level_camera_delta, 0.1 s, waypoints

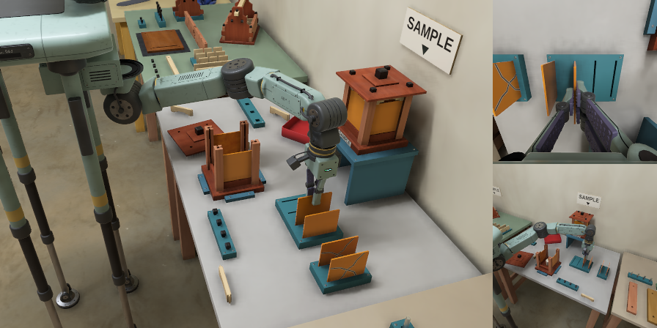R 190 752 884, 0 100 0, -29 0 96, 2. Base. Camera 859, 1 59 81, 100 -2 0

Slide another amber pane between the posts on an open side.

R490469500500499500498 B500499500
